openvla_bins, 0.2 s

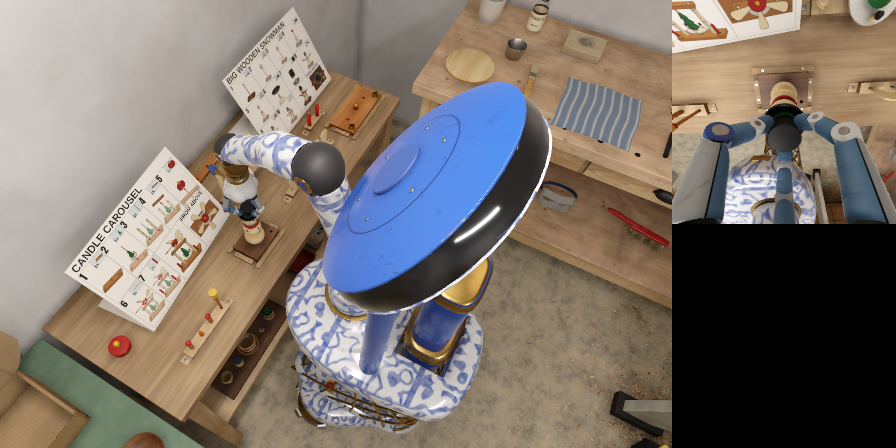R -246 -43 1297, -1 51 86, 88 -40 25, 28, tips 0 -22 146, 20 10 146, -19 12 146. Base. Camera 1281, 0 -51 -86

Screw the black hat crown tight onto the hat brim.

128 128 128 128 140 149 24 128 128 128 127 129 128 128 127 128 128 128 128
